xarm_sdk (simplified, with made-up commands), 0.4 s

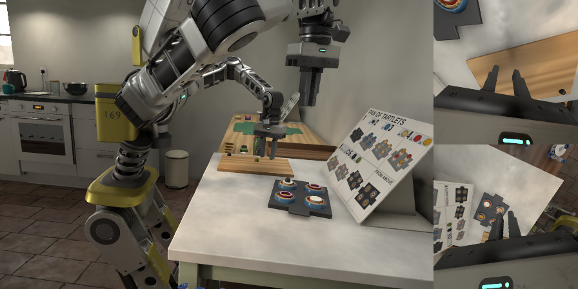R 420 -207 313, 0 0 -100, -89 -45 0, 12. L 416 171 71, 0 0 -100, -83 56 0, 31. Base. Camera 219 -833 362, 0 97 -25, 100 1 5
right.set_servo_cartesian([419.6, -206.9, 312.5, -179.8, -0.1, -63.3])
right.set_gripper_position(89)
left.set_servo_cartesian([415.9, 171.1, 71.3, -179.8, -0.2, -124.1])
left.set_gripper_position(238)
base.move(0.0, 0.0, 0.0)

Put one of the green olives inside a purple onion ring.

right.set_servo_cartesian([419.9, -206.8, 312.3, -179.8, -0.1, -63.3])
left.set_servo_cartesian([396.3, 248.1, 65.4, -180.1, -0.1, -132.5])
base.move(0.1, 0.0, 0.0)
